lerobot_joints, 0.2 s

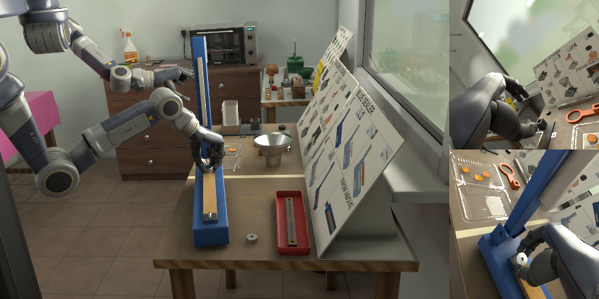R joints -50 26 27 86 -5 -73 -11, 495 55 83, -1 0 -100, 84 54 -1, 18, tips 13 30 124, 24 63 125, 7 64 126, -9 40 60, -21 40 54. L joints 95 84 -133 121 -46 -53 124, 459 378 220, 68 17 -71, -69 -17 -70, 47, tips 15 -16 124, 23 -77 126, 6 -78 126, -10 -40 66, -22 -39 59. Torso joints 635. Base. Camera 511 -1008 554, 3 93 -37, 100 -6 -7
{"right_j1.pos": -50.1, "right_j2.pos": 25.6, "right_j3.pos": 27.1, "right_j4.pos": 86.0, "right_j5.pos": -5.1, "right_j6.pos": -72.6, "right_j7.pos": -10.9, "right_grip.pos": 19, "right_thumb_x.pos": 13.1, "right_thumb_y.pos": 30.1, "right_thumb_z.pos": 123.9, "right_index_x.pos": 23.8, "right_index_y.pos": 63.4, "right_index_z.pos": 124.8, "right_middle_x.pos": 6.7, "right_middle_y.pos": 63.8, "right_middle_z.pos": 125.5, "right_ring_x.pos": -9.4, "right_ring_y.pos": 39.9, "right_ring_z.pos": 60.1, "right_little_x.pos": -20.8, "right_little_y.pos": 39.9, "right_little_z.pos": 53.8, "left_j1.pos": 95.5, "left_j2.pos": 84.0, "left_j3.pos": -132.9, "left_j4.pos": 121.1, "left_j5.pos": -46.0, "left_j6.pos": -52.9, "left_j7.pos": 123.9, "left_grip.pos": 48, "left_thumb_x.pos": 14.7, "left_thumb_y.pos": -16.1, "left_thumb_z.pos": 124.4, "left_index_x.pos": 23.4, "left_index_y.pos": -77.3, "left_index_z.pos": 125.7, "left_middle_x.pos": 6.1, "left_middle_y.pos": -77.9, "left_middle_z.pos": 125.8, "left_ring_x.pos": -10.2, "left_ring_y.pos": -40.3, "left_ring_z.pos": 66.1, "left_little_x.pos": -21.7, "left_little_y.pos": -38.9, "left_little_z.pos": 59.1, "t1.pos": 634.7, "forward.pos": 0.0, "left.pos": 0.0, "turn_left.pos": 0.0}

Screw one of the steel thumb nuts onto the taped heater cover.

{"right_j1.pos": -57.5, "right_j2.pos": 26.8, "right_j3.pos": 27.1, "right_j4.pos": 84.3, "right_j5.pos": -26.6, "right_j6.pos": -74.0, "right_j7.pos": 22.6, "right_grip.pos": 4, "right_thumb_x.pos": 15.5, "right_thumb_y.pos": 41.4, "right_thumb_z.pos": 121.0, "right_index_x.pos": 23.2, "right_index_y.pos": 60.0, "right_index_z.pos": 124.0, "right_middle_x.pos": 6.3, "right_middle_y.pos": 57.3, "right_middle_z.pos": 123.2, "right_ring_x.pos": -9.4, "right_ring_y.pos": 39.8, "right_ring_z.pos": 57.5, "right_little_x.pos": -20.6, "right_little_y.pos": 39.9, "right_little_z.pos": 52.8, "left_j1.pos": 95.4, "left_j2.pos": 83.9, "left_j3.pos": -132.9, "left_j4.pos": 121.1, "left_j5.pos": -46.0, "left_j6.pos": -52.9, "left_j7.pos": 123.9, "left_grip.pos": 48, "left_thumb_x.pos": 14.7, "left_thumb_y.pos": -16.1, "left_thumb_z.pos": 124.4, "left_index_x.pos": 23.4, "left_index_y.pos": -77.7, "left_index_z.pos": 125.7, "left_middle_x.pos": 6.1, "left_middle_y.pos": -77.2, "left_middle_z.pos": 125.1, "left_ring_x.pos": -10.2, "left_ring_y.pos": -40.4, "left_ring_z.pos": 66.3, "left_little_x.pos": -21.2, "left_little_y.pos": -39.2, "left_little_z.pos": 59.2, "t1.pos": 634.7, "forward.pos": -0.2, "left.pos": -0.1, "turn_left.pos": 0.0}
